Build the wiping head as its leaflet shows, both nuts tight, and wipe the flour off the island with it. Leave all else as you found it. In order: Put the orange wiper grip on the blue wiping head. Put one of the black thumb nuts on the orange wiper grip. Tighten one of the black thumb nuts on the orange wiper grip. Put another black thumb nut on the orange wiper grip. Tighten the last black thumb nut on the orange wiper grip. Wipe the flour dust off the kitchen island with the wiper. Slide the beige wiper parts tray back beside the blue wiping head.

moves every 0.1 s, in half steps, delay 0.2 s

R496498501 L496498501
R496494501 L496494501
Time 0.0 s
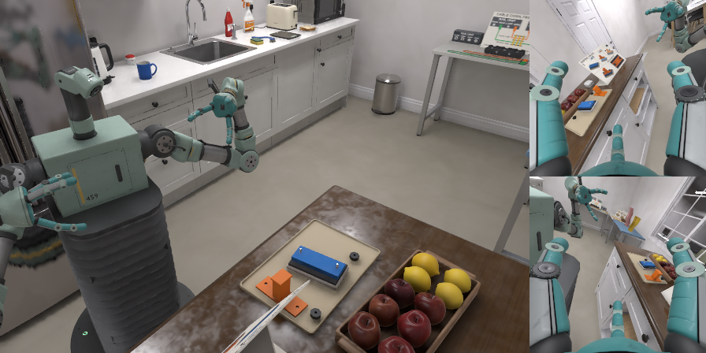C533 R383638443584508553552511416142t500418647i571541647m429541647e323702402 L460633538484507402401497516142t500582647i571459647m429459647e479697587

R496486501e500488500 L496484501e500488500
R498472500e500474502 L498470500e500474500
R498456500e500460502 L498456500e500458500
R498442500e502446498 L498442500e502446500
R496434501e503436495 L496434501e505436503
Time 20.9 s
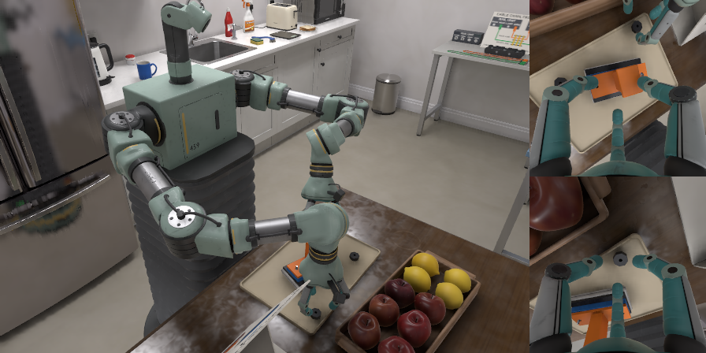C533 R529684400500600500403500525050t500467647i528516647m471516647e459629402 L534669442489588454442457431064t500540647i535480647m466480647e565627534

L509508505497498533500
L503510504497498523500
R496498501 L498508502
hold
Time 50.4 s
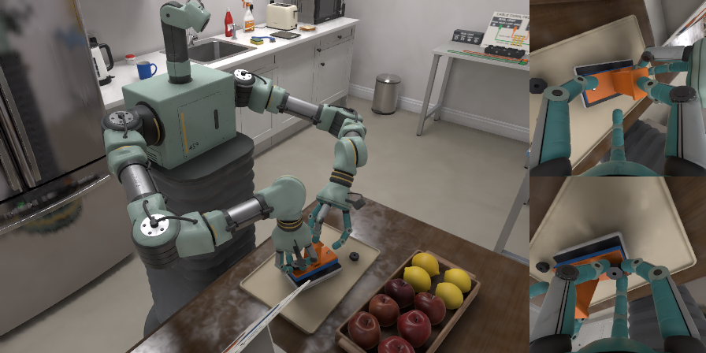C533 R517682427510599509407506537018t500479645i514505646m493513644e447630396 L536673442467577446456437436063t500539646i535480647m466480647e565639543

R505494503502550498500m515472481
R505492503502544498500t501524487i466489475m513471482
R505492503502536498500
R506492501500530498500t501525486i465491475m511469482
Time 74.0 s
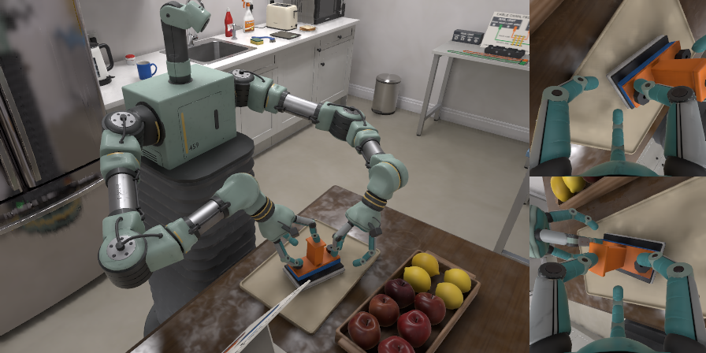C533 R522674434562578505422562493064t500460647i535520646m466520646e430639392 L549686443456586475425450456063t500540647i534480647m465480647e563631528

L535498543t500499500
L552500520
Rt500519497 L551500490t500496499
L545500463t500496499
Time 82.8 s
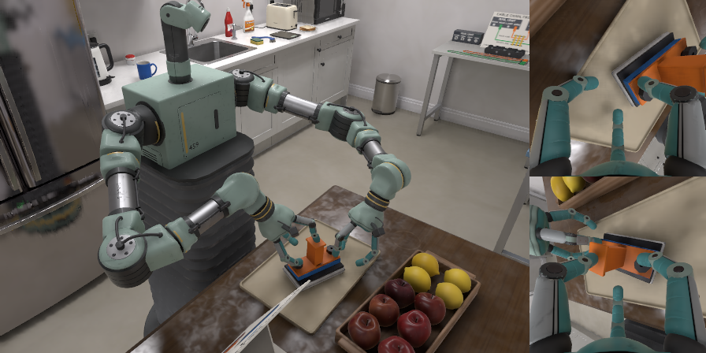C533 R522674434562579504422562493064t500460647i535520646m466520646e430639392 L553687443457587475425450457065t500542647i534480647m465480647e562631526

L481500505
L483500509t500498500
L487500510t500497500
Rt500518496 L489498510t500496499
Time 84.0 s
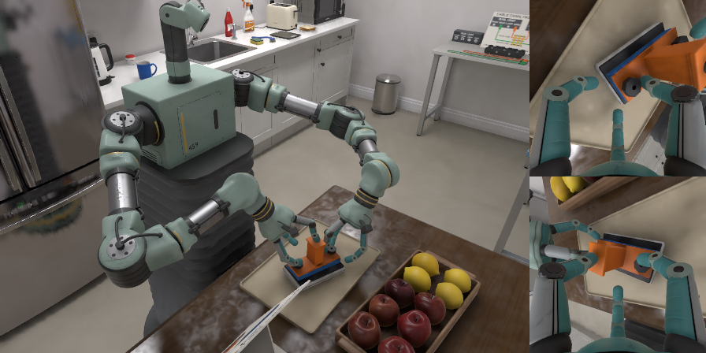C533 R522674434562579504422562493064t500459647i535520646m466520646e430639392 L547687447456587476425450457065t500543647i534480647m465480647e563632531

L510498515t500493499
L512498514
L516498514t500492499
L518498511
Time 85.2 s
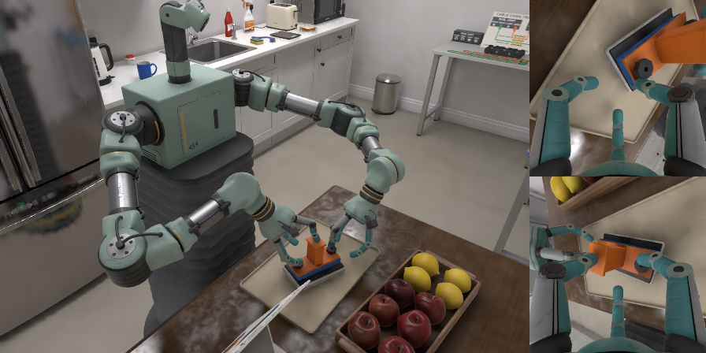C533 R523674434562579504422562493063t500460646i535520646m466520646e430639392 L552687452456586476424450458061t500537646i534480647m465480647e565631534

R500500500500500500500 L498498500500500500500t500501500
hold
hold
R496504501 L494498501t500502500
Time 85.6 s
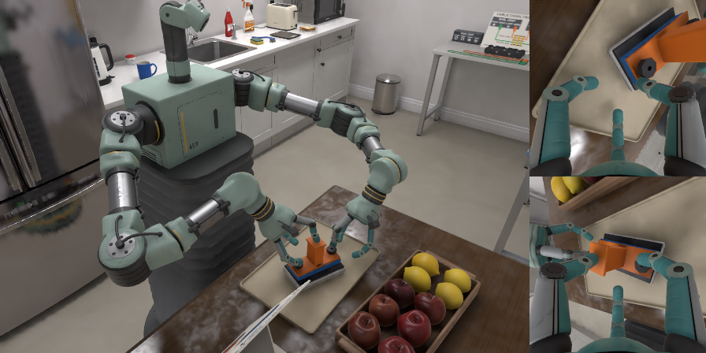C533 R523673434563578504423563493061t500464647i535520646m466520646e430639392 L553687451456586477424450459062t500538646i534480647m465480647e564631534

Rt500511497
Rt500509497
Rt500508498 Lt500502500
Rt500506498
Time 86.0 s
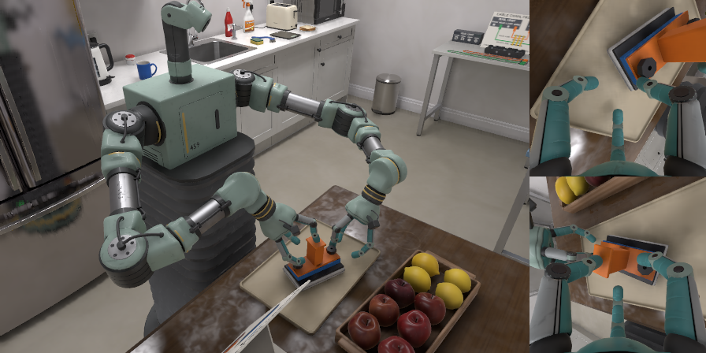C533 R524673434563578504423563493059t500466646i535520646m466520646e430639392 L553687452456586476424450458063t500539646i534480647m465480647e565631534

Rt500505498 L498496502t500493500i493504500m508504500
R494512501t500504498 L499492506t500489501i490506500m511506500
R494514501t500504499 L499488508502496500500i490506500m511506500
R494516501t500504499 L499484506504490499500t500497500i495503499m505503499
R494516501t500504499 L496482503508480499500t500488496i484509494m516509494
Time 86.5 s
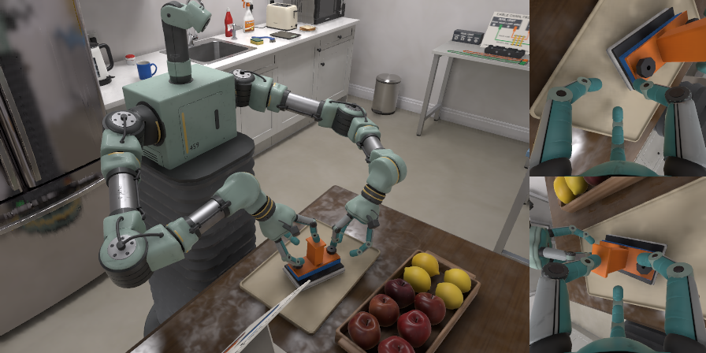C533 R523673434563578504423563493061t500464646i535520646m466520646e430639392 L553687452456586476424450458044t500530647i526485647m474485647e565631535

R496518501t500504499 L493478497512468498500t500496499i496502499m504502499
R496518501t500504500 L489476492516454498500t500487496i487508495m514508494
L484472488520444499500t500503502i505497503m494497503
L481470485522436499500t500504502
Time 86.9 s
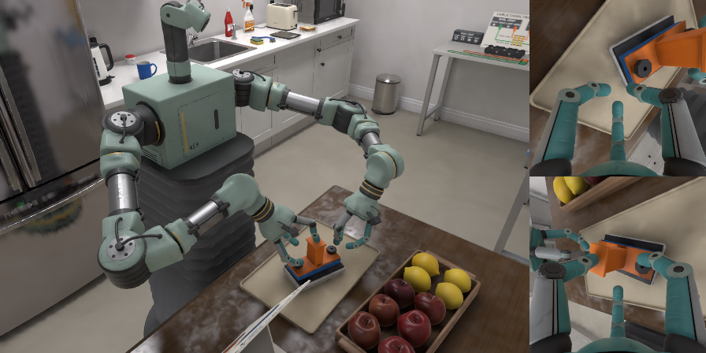C533 R523674434563577504423563493063t500461646i535520646m466520646e430640392 L552684452460588475432453444025t500522645i517490644m483490644e566629536

L481468483524434498500
L481472483526432496500
L483476484526432496500
L481482483526430496500
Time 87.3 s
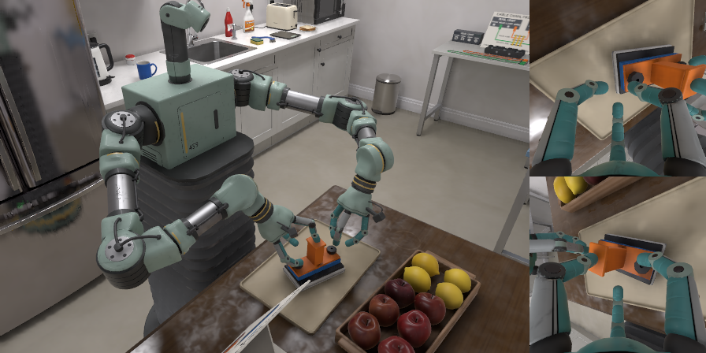C533 R523674434564577504423564493064t500459646i535520646m466520646e429640392 L550680449469591474453461421034t500526647i521488646m478488647e566627536

L481488481524430498500
Rt500507500 L479496479524432498500
L478504477524432498500
L478512477526434496500
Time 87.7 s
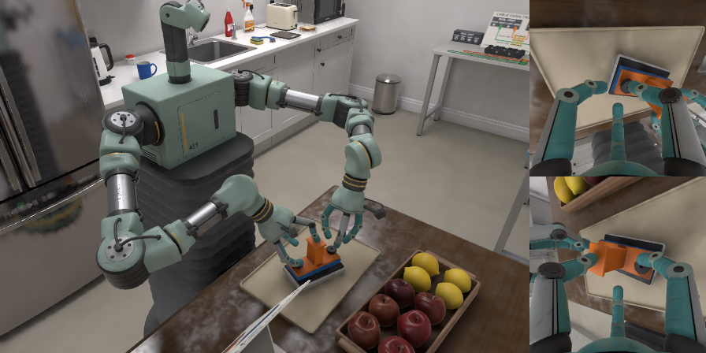C533 R523674434564577504423564493064t500459646i535520646m466520646e429640392 L547677446481596478491476403035t500526647i522487646m478487647e564623529

L479516479524436496500
L481516483520446497500
L488514490514458498500
Rt500508500 L493510495510472498500
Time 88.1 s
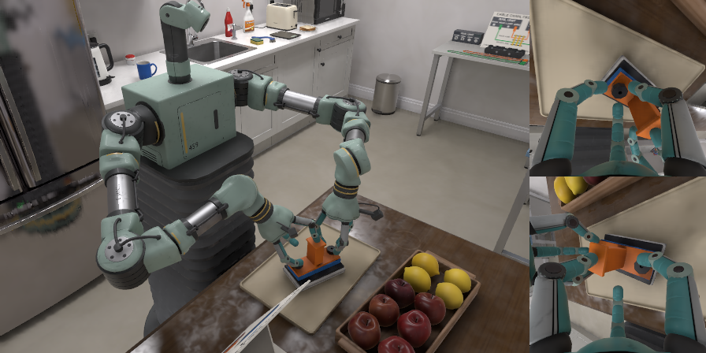C533 R523674434564577504423564493064t500459647i535520646m466520646e429640392 L544680443489598486526489404035t500526647i522487646m478487647e561622520

hold
L500502500
hold
hold
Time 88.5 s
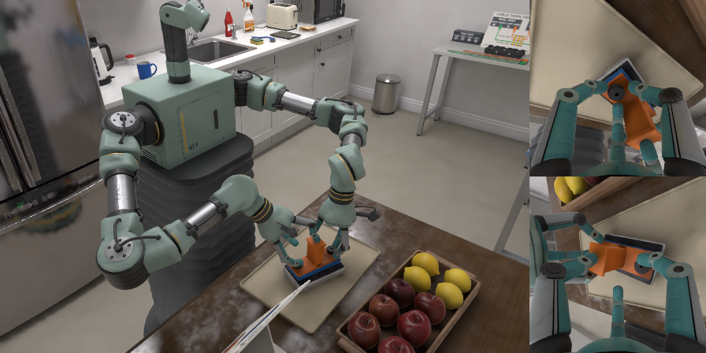C533 R523674434564577504424564493064t500460647i535520646m466520646e429640392 L543681442492599489537493407035t500526647i522487646m478487647e559622518

hold
L502498502t500495500i496502500m505503500
L507498503498502500500
Rt500508499 Lt500495500i496503500
L504500501500504502500t500495500i496503500m505503500
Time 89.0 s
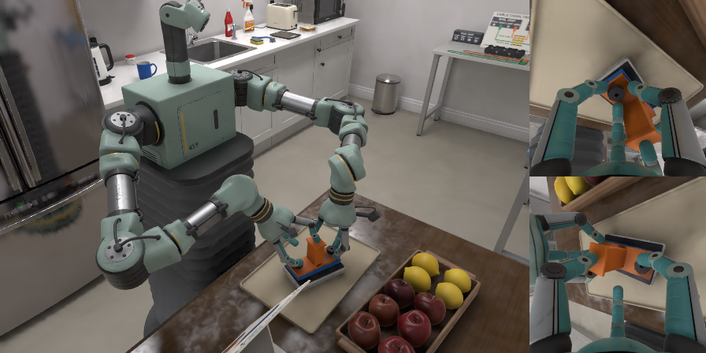C533 R523674434564577504424564493064t500460647i535520646m466520646e429640392 L543681442492599489537493407029t500523647i520488647m480489647e559622518

L502500502500518500500t500495500i496503500m505503500
L502500500500532500500t500495500i498501500m501500500
L502498500500544500500t500495498i494503497m508504496
L502500500500550500500t500486493i481512489m521511488
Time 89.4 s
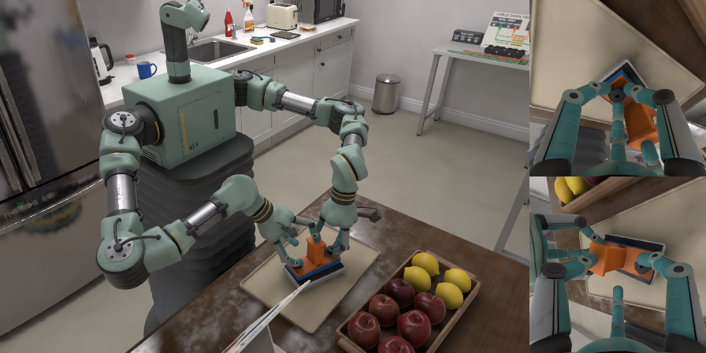C533 R523674434564577504424564493063t500460647i535520646m466520646e429640392 L544681442490599490530493405023t500518647i517490647m482491648e560622518

L502500502500552500500t500477486i471519479m533516477e494494489
L500498502498554500500t500475484i469521475m537517473
L500498502498554500500i471522476m537514474
L500496502500552500500i473524477m538511474
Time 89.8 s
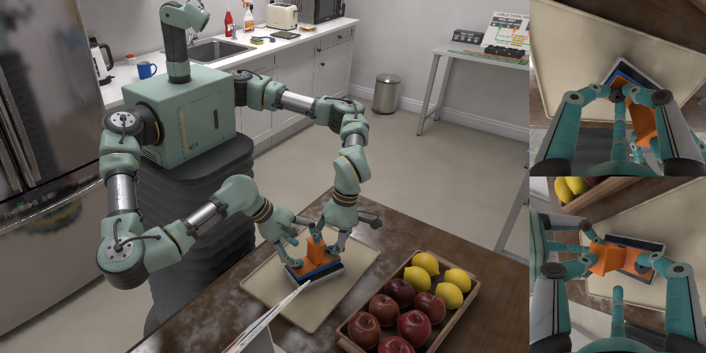C533 R523674434564577504424564493063t500460647i535520646m466520646e429640392 L544681442488599493506493400019t500516646i513488646m481495647e559620516

L500496502500544500500i475526477m539508474
L500496502500536500500i476527477m540507474
Rt500507499 L500496502500528500500
L500496502500522500500i476528477m541506473
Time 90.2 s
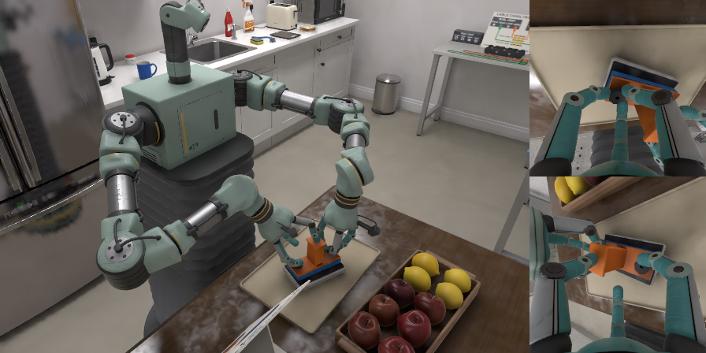C533 R523674434564577504424564493064t500460647i535520646m466520646e429640392 L544682442487599496476493403019t500515645i511486645m481498646e558619514

hold
Li477529476m541504473
L501496504
Lt499477486i477530476m542504473
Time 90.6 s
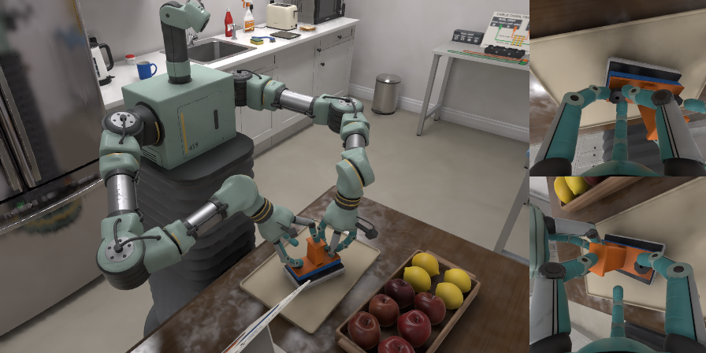C533 R523674434564577504424564493064t500459646i535520646m466520646e429640392 L544682442486599498468493406018t500515645i512487645m481497646e557618513

hold
hold
R500498502t500501500i506504500m493503500 L503496504498498500500t499488494i485515490m523507488
R500484502t500499500 L503496504498494500500t500499500i499500500m500501500
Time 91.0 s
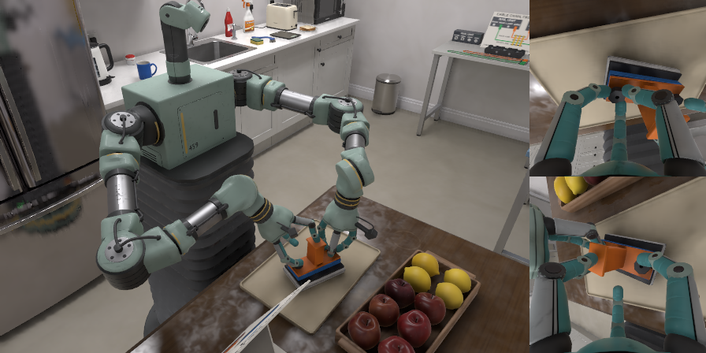C533 R523674434564577504423564493064t500459646i535520646m466520646e429640392 L544681442486599498468493406018t500515645i514488646m482495646e557618513

R500480502t500498500 L503496504498490500500t500501500i500499500m499500500
Rt500497500 L500494502500486500500t500502500i502498500m498498500
R501482504497498505500t500496500 L499488504500482500500t500503499i503498499m498498499
R499482504491498507500t500496500 L499478504500478500500t500508499i508497500m495494499
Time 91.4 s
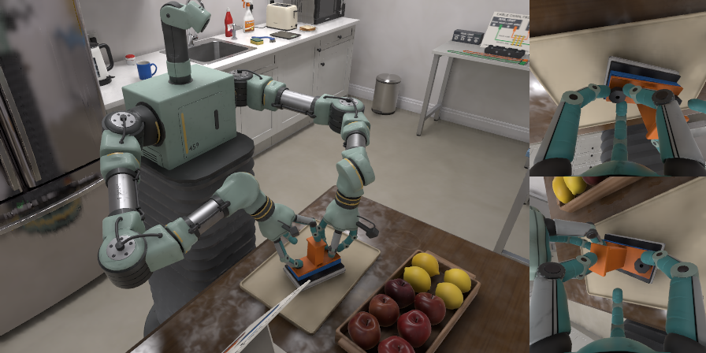C533 R523672434562579504422562493074t500457647i540523646m460523646e430638391 L544681442486599496472493404024t500518646i515487646m479495647e558618514

R501480508484496513500t500497500 L499472508500480500500t500514500i512496501m490489499
R502480512474492518500 L504472514500484500500t500512501i511497501m492490500
R507478521465490524500 L515476532498500498500i507499501m496494500
R508476527458486529500 L528482552495514497500i504500500
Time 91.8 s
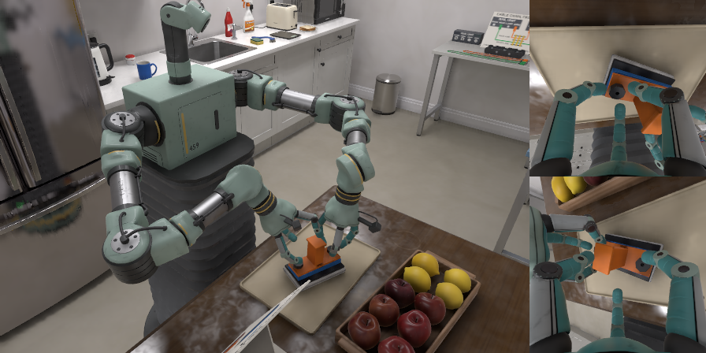C533 R523670434557582500419557487077t500454647i540523646m459523646e436632392 L544678442487599495483493402045t500530646i525483646m471486646e559616516

R511474531453486534500 L542488576493530495500m501499500
R509474533449484536500 L553496595493540495500
R509474535447484537500 L556508601491546493500
R507476533447484537500 L554522597491548493500
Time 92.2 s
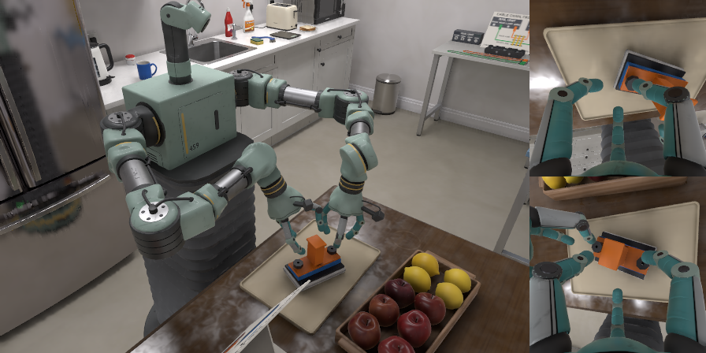C533 R524666438543589483412537469077t500453647i540523646m459523646e452617397 L550676452489599494471491405050t500532647i528483646m471484646e564614526

R506482525451486534500 L551538593491548493500
R504490516458488529500 L548548586493548493500
R503500506469492521500e552444559 L539544571493540493500e509528569
R502506498480494515500 L526536553495530495500
